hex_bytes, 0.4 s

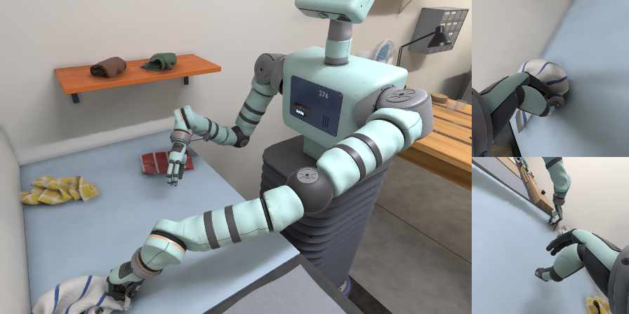R -165 541 714, -5 97 -25, -18 -26 -95, 40, tips 13 13 104, 18 66 105, 3 66 105. L -218 601 370, -4 100 0, 99 4 11, 0, tips 13 -35 103, 17 -47 104, 4 -48 104. Base. Camera 1414, 2 53 85, 100 -3 0

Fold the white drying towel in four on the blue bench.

80080080080080080081B80080080080080080080080080081E8046F289780B84DFFF80080080080580C7F8800800800800800800
